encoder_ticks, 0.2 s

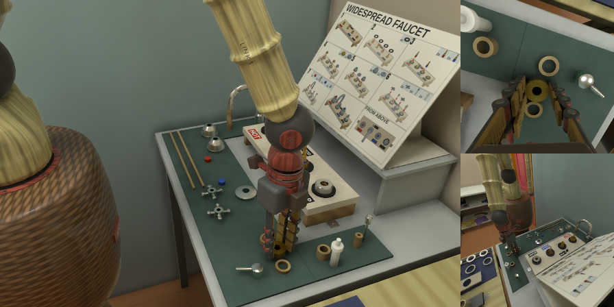R joints 10 22 42 91 1 25 46, 543 -84 27, 0 0 -100, -83 -56 0, 35. Torso joints 253. Camera 398 -597 599, 8 83 -55, 100 -10 -1
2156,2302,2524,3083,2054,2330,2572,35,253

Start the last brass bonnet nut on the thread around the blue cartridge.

2147,2278,2511,3093,2053,2358,2555,29,253
